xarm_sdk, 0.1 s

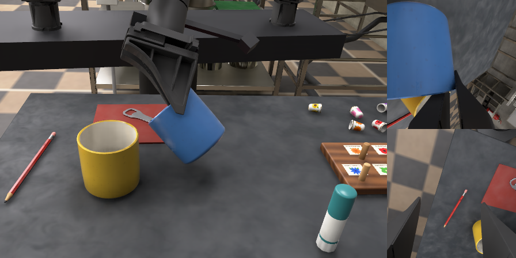R 306 -328 244, -1 -1 -100, -8 100 -1, 75. L 524 -67 125, 68 -28 -68, 73 14 67, 8. Camera 956 -154 374, -81 20 -54, 21 98 5
right.set_servo_cartesian([306.2, -328.3, 243.6, -179.5, -0.9, -175.5])
right.set_gripper_position(850)
left.set_servo_cartesian([523.8, -67.5, 124.5, 135.3, 17.4, 84.2])
left.set_gripper_position(87)

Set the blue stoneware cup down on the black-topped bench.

left.set_servo_cartesian([539.9, -63.8, 129.4, 139.4, 24.4, 84.6])
left.set_gripper_position(0)
